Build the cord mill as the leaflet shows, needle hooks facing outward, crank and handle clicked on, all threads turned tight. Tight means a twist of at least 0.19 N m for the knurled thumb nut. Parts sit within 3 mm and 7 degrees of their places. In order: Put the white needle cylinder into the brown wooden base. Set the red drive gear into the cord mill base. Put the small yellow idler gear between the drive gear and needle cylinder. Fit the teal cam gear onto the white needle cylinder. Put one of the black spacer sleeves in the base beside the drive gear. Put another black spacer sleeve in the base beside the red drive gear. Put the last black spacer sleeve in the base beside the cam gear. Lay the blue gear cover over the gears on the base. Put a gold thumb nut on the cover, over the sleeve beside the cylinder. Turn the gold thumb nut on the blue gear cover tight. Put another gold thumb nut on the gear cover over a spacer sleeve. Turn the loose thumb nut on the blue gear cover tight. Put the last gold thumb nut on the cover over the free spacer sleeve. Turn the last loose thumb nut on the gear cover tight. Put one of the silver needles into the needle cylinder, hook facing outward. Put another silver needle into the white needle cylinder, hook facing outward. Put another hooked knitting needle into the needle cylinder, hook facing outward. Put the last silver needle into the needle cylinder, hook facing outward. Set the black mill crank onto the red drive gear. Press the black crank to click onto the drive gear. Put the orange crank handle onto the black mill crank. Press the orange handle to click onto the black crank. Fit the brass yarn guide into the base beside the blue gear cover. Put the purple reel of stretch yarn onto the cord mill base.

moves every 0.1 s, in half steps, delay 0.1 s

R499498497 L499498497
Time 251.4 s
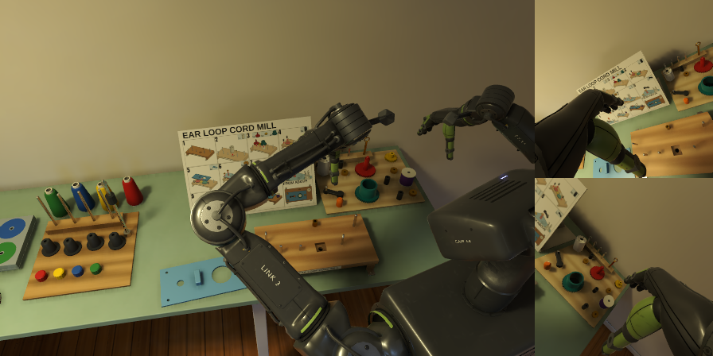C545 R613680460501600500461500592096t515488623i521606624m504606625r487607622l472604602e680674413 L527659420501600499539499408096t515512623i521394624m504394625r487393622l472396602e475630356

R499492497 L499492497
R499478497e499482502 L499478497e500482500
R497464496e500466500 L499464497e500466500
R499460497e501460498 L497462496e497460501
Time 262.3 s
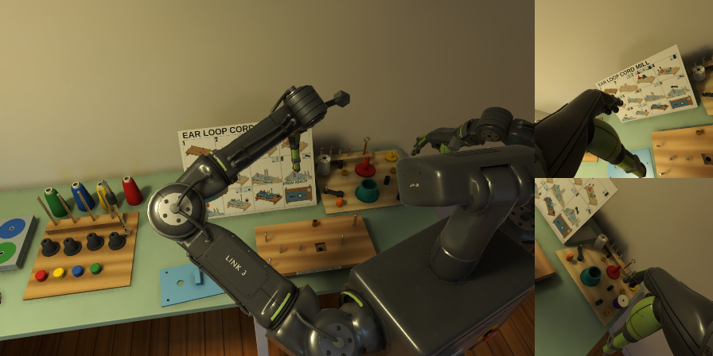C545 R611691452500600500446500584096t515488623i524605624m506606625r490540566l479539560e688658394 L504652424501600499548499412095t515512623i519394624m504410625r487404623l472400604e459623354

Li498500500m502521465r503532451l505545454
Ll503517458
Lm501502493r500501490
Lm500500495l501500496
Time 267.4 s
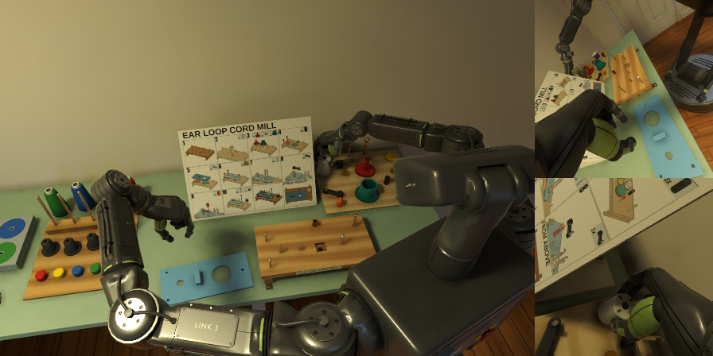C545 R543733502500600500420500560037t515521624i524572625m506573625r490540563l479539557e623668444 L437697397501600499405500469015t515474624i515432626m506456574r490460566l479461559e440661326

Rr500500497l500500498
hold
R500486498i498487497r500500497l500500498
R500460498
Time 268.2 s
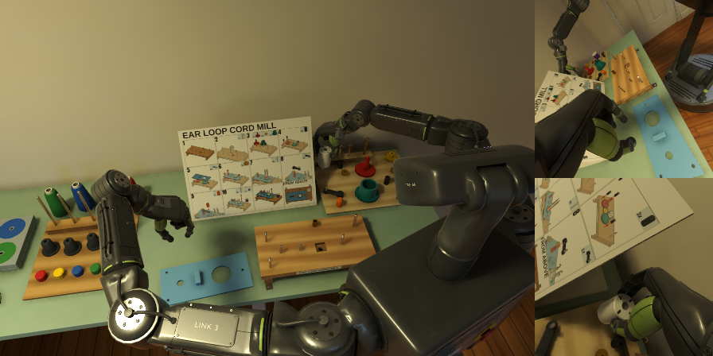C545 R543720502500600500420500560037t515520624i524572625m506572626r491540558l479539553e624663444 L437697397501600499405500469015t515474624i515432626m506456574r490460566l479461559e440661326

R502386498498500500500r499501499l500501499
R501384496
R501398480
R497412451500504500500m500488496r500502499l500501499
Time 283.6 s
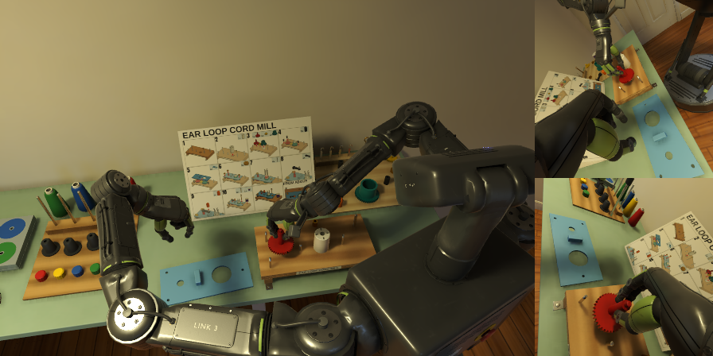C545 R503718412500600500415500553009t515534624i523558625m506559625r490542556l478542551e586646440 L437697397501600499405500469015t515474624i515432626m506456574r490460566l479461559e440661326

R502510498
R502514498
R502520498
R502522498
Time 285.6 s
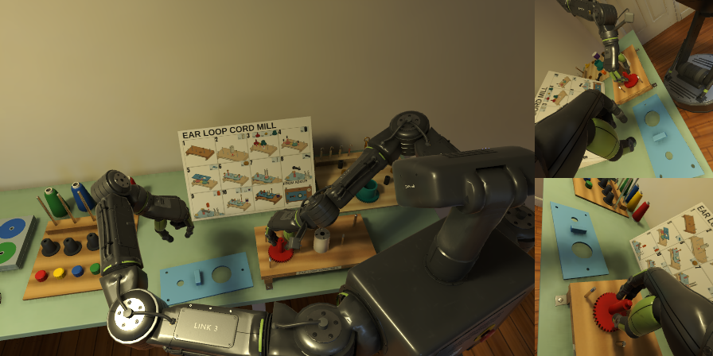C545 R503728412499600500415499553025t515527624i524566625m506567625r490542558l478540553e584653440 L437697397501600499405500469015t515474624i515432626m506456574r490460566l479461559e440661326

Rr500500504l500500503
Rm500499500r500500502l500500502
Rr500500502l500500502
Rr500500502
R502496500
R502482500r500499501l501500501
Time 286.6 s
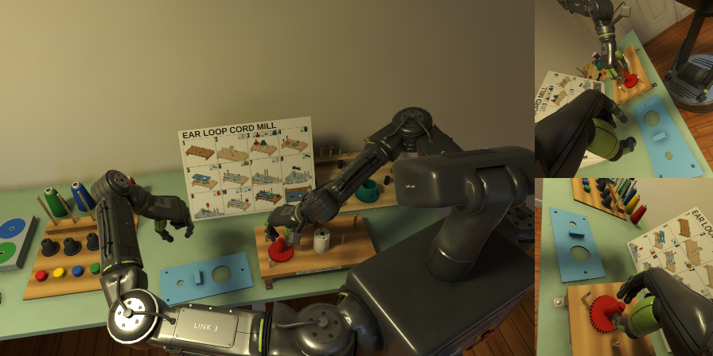C545 R503722412499600500416499553026t515526624i524568625m506567625r490540566l479539560e585649440 L437697397501600499405500469015t515474624i515432626m506456574r490460566l479461559e440661326

R534472531500506500500t500498500i500502500m500502500e541474512
R553488554500508500500e566488519
R571502571498510500500e582500520
R578508578500512500500e589504516
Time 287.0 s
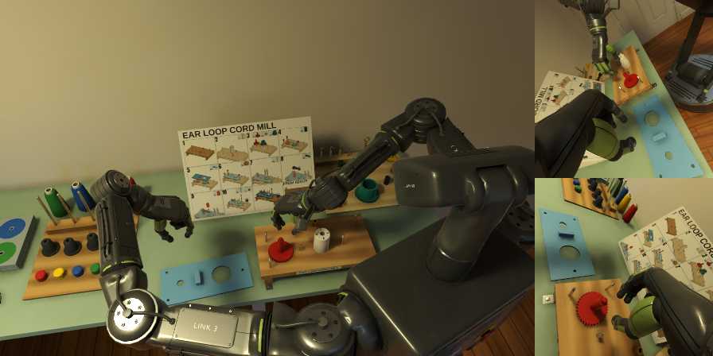C545 R510717418499600500417499556029t515525624i524569625m506568625r490540566l479539560e594645442 L437697396501600499405501469015t515474624i515432626m506456574r490460566l479461559e440661326

R578508578500514500500e587502510
R578510576500514500500e586502504
R576510575500512500500
R578510576500512500500
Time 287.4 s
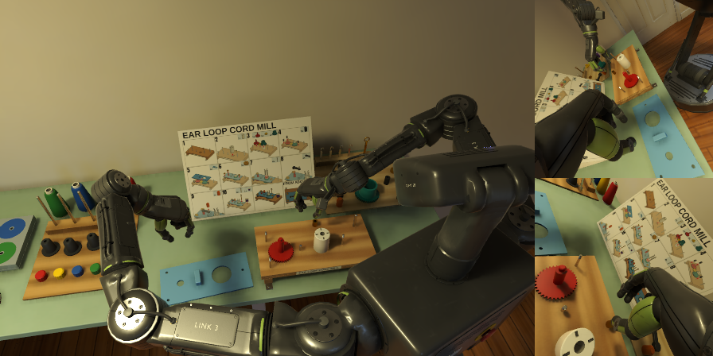C545 R526719435499600500423499564030t515524624i524569625m506569625r490540566l479539560e614645445 L437697397501600499405500469015t515474624i515432626m506456574r490460566l479461559e440661326

R578510578500512500500
R578510578500512500500e575504486
R578510578500512498500e569498483
R578510578500514498500e561504482
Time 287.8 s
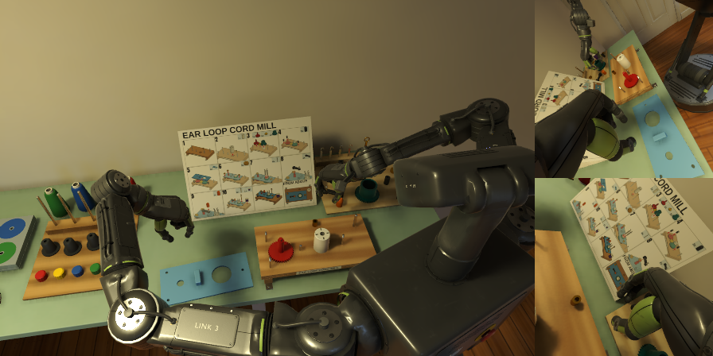C545 R542722452499600500429500571030t515524624i524569625m506569625r490540566l479539560e633647443 L437697397501600499405500469015t515474624i515432626m506456574r490460566l479461559e440661326

R578510576500514500500e559508480
R578510578502512500500e553506479
R578510578500512500500
R576508575500512500500
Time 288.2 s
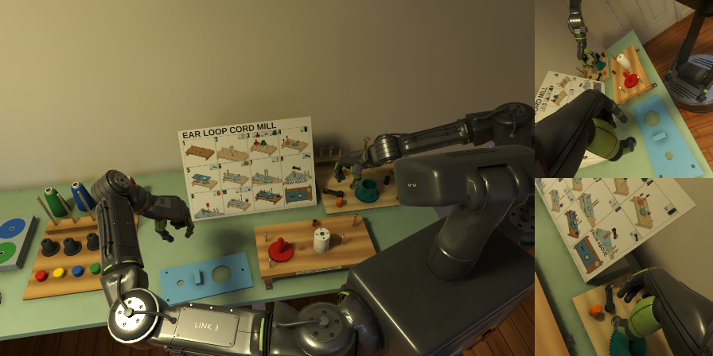C545 R559724469500600500436500577030t515524624i524569625m506569625r490540566l479539560e646648438 L437697397501600499405500469015t515474624i515432626m506456574r490460566l479461559e440661326

R576508575500514500500
R576510575500514498500e524502487
R576510575502512498500e518502490
R576508577502512500500e515512492
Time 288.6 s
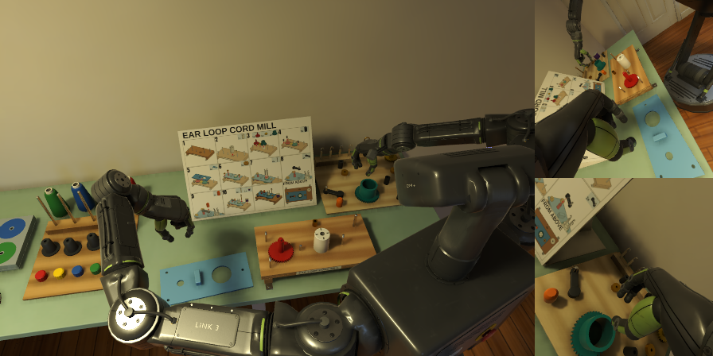C545 R575727485500600499444501583030t515524624i524569625m506569625r490540566l479539560e653650435 L437697397501600499405500469015t515474624i515432626m506456574r490460566l479461559e440661326

R576510575500514500500e513522494
R576510575500512500500e504520499
R576508575500512500500e493510505
R576510575502512500500
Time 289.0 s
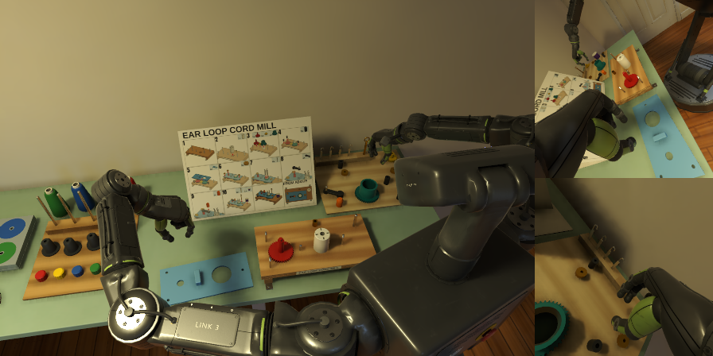C545 R591729502500600499452501588030t515524624i524569625m506569625r490540566l479539560e656653433 L437697397501600499405500469015t515474624i515432626m506456574r490460566l479461559e440661326

R571514571502512500500
R557522554500510498500
R537528536500506498500
R518518517
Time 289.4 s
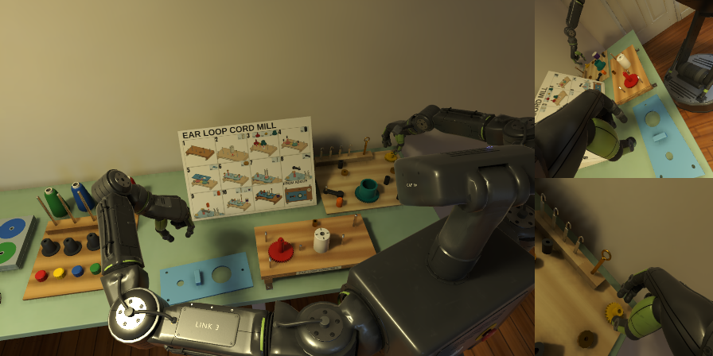C545 R606733517500600499460501592030t515524624i524569625m506569625r490540566l479539560e653657435 L437697397500600499405500469015t515474624i515432626m506456574r490460566l479461559e440661326

R505504505502502500500
hold
hold
hold
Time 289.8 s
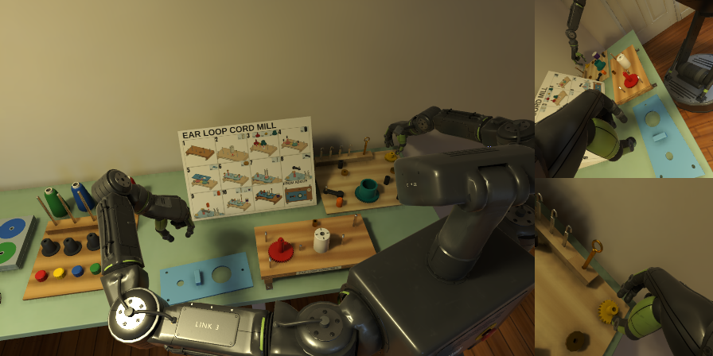C545 R609736520500600499461501592030t515524624i524569625m506569625r490540566l479539560e652659436 L437697397501600499405500469015t515474624i515432626m506456574r490460566l479461559e440661326

hold
R498498498
hold
R499496496
hold
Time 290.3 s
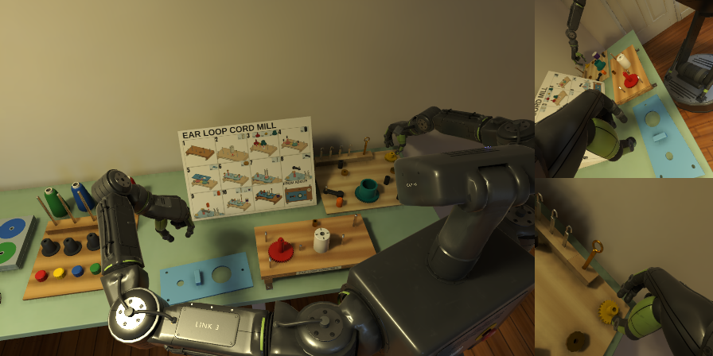C545 R609736520500600499461501592030t515524624i524569625m506569625r490540566l479539560e652658436 L437697397501600499405500469015t515474624i515432626m506456574r490460566l479461559e440661326

hold
hold
R500516498
R500532498t500505500i500496500m500496500
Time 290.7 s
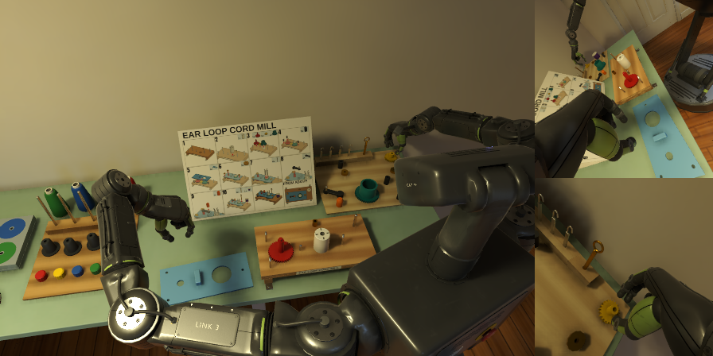C545 R608736520500600500461500592030t515524624i524569625m506569625r490540566l479539560e652658436 L437697397501600499405500469015t515474624i515432626m506456574r490460566l479461559e440661326

R500534498
R500524500i500496500m500496500
R500512498t500504500i500496500m500496500
Rt500504500i500496500m500496500
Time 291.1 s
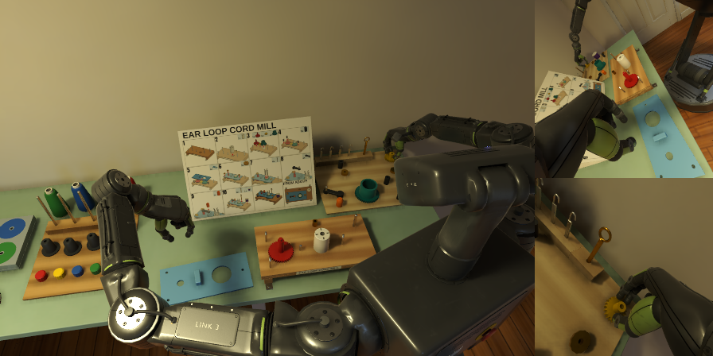C545 R609743520500600499461501592021t515529624i524565625m506565625r490540566l479539560e650662437 L437697397501600499405500469015t515474624i515432626m506456574r490460566l479461559e440661326

R500498498i500496500m500496500
Rt500504500i500496500m500496500
Rt500504500i500496500m500496500
Rt500504500i500495500m500496500
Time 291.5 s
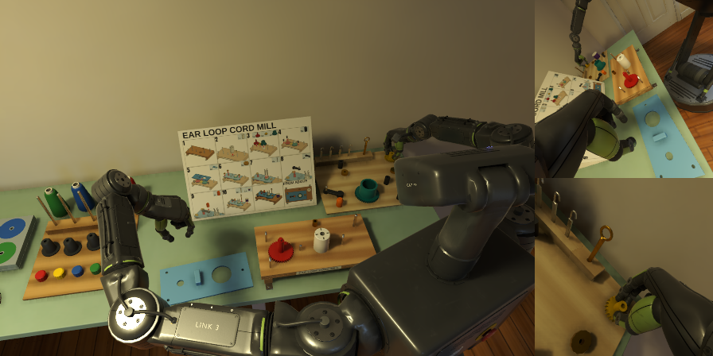C545 R608743520500600499461501592013t515533624i524561625m506560625r490540566l479539560e650662437 L437697397501600499405500469015t515474624i515432626m506456574r490460566l479461559e440661326

Rt500501500i500499500m501500500
Rt501507498i499497499m500498499r500500499l500500499
Rt502514495i498495498m500495497r500500497l500500497
Rt502517494i498492497m499492496
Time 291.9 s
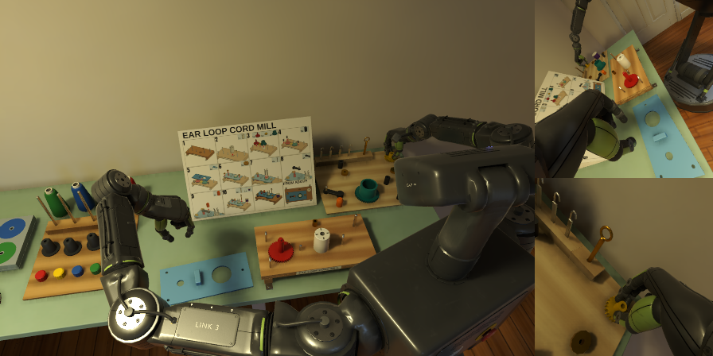C545 R608743520500600499461501592011t515534624i524560626m506559625r490540566l479539559e650662437 L437697397501600499405500469015t515474624i515432626m506456574r490460566l479461559e440661326

Rr500500497
Rt501516495i499491497m500492497r500500497l501501498
R500492498l501501498
R500472498r500500497l501501498
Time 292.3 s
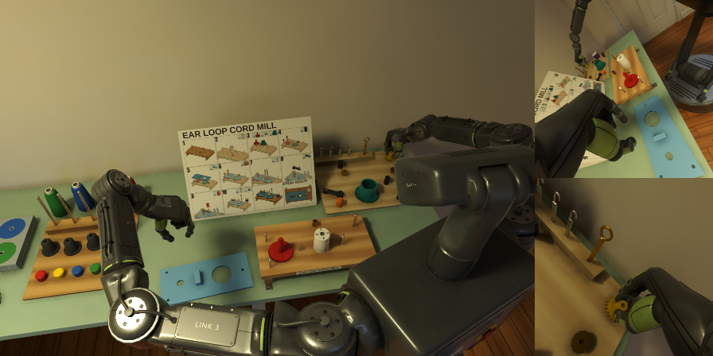C545 R608743520500600499461501592008t515536624i524559625m506559625r490540562l479540556e650662437 L437697397501600499405500469015t515474624i515432626m506456574r490460566l479461559e440661326

R500446498r500500497l500500498e511470495
R499418496
R499400496r500501497l500500498
R499392494
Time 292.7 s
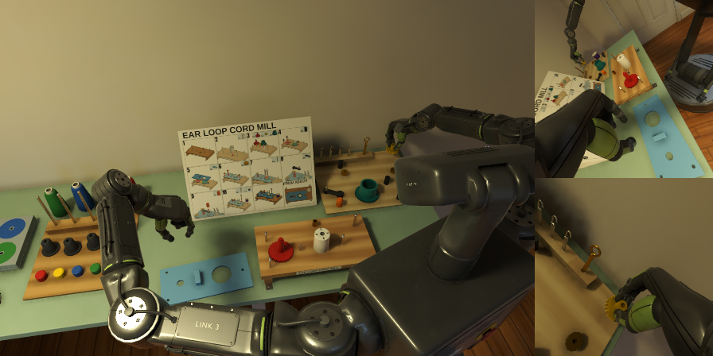C545 R608730520500600500461500592008t515536624i524559625m507559625r490540559l479540554e652657436 L437697397501600499405500469015t515474624i515432626m506456574r490460566l479461559e440661326

R493394489
R474414468500496500500r499501499l500501499e516466488
R453438445500494500500
R440466427498494500500
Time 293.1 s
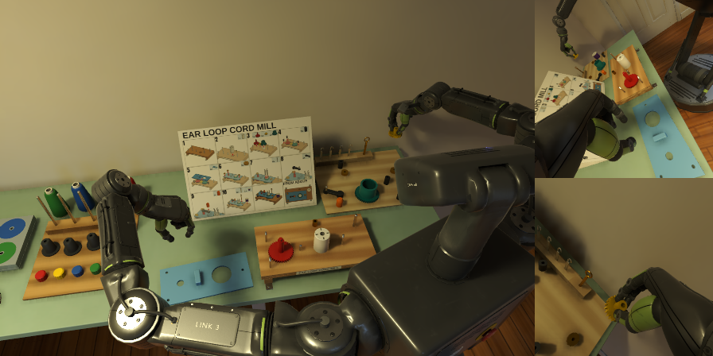C545 R605711515500600500460500592008t515536624i524559625m507559625r490541557l479541552e657649432 L437697397501600499405500469015t515474624i515432626m506456574r490460566l479461559e440661326

R432488420498494500500r500501499l500501499
R431498418500492500500
R430498420500492500500e498490500
R430498420500494500500e491488505
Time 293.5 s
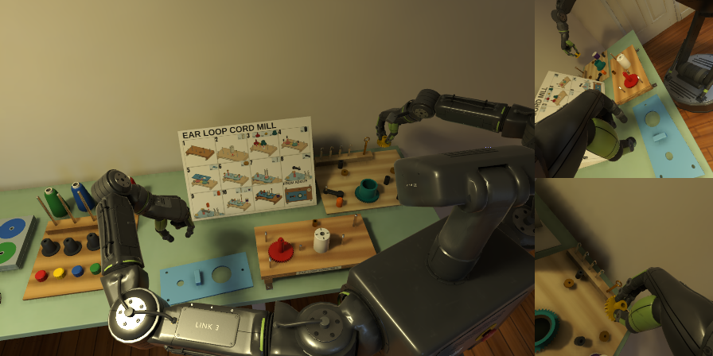C545 R590708498500600500455500589008t515536624i524559625m507559625r490542556l478542551e660647430 L437697397501600499405500469015t515474624i515432626m506456574r490460566l479461559e440661326

R431498418498494500500e487490508
R431500418498492500500e482492512
R431500418500492500500e476490515
R431498418500492502500e467486518
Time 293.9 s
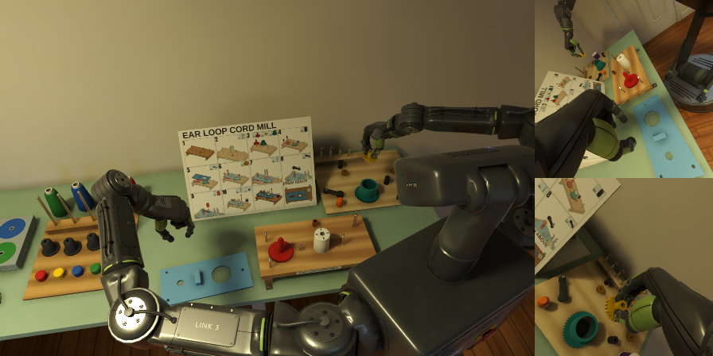C545 R575708481501600500451500587008t515536624i524559625m507559625r490542556l478542551e658645431 L437697397501600499405500469015t515474624i515432626m506456574r490460566l479461559e440661326

R431498418498494502500
R432498420498494500500
R431498418500492500500
R431498418500492500500
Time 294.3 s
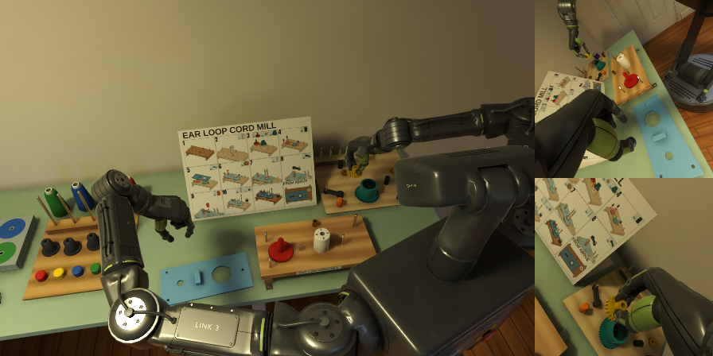C545 R560708464500600500447501585008t515536624i524559625m507559625r490542556l478542551e650642436 L437697397501600499405500469015t515474624i515432626m506456574r490460566l479461559e440661326

R433498418498494500500e430482525
R433498418498494500500e420482523
R431498418500492500500e412486520
R431500418500492502500e409490516
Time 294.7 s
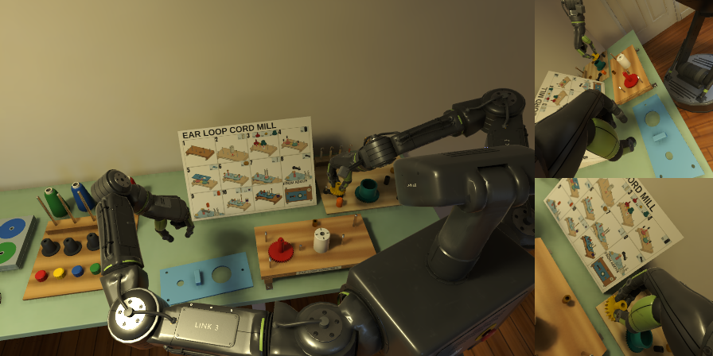C545 R545708446501600499442501582008t515536624i524559625m507559625r490542556l478542551e634639441 L437697397501600499405500469015t515474624i515432626m506456574r490460566l479461559e440661326

R433500418500492502500e404490509
R434498420500494500500
R435500418500494500500
R434506420500492500500
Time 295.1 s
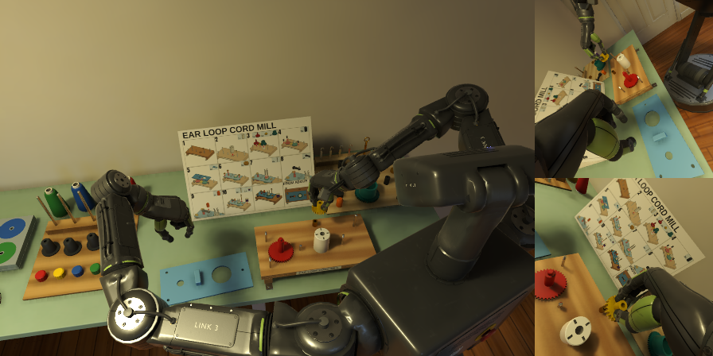C545 R530708429501600500438501579008t515536624i524559625m507559625r490542556l478542551e614637443 L437697397501600499405500469015t515474624i515432626m506456574r490460566l479461559e440661326

R438518425500492500500e399510486
R455544445e419526489
R474566466500498502500e444546494
R490564484e468546498
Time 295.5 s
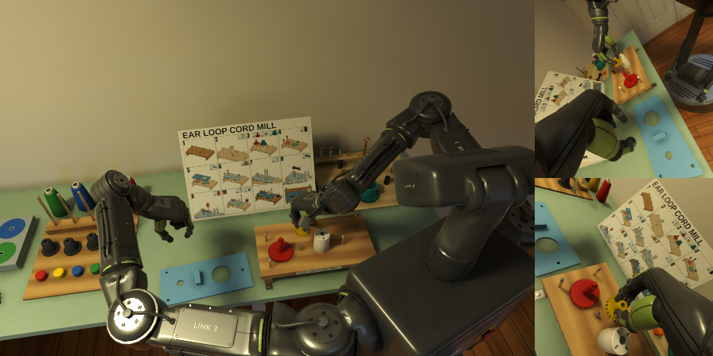C545 R518715415501600500435501576008t515536624i524559625m507559625r490542556l478542551e593640441 L437697396501600499405500469015t515474624i515432626m506456574r490460566l479461559e440661326

R499548496e484534500
R504524501
hold
hold
